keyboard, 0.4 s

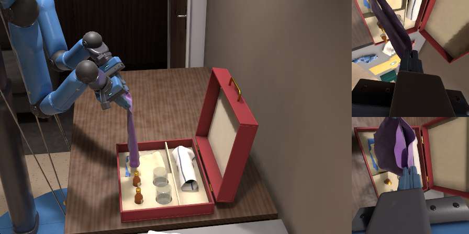R -170 824 1398, 50 77 39, 81 -58 12, 2. L -186 824 1509, 56 71 -43, 81 -57 12, 2. Base. Camera 1172, 1 53 85, 100 -1 0

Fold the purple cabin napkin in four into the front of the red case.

R> x2 L> z3 B -51 1 0.0
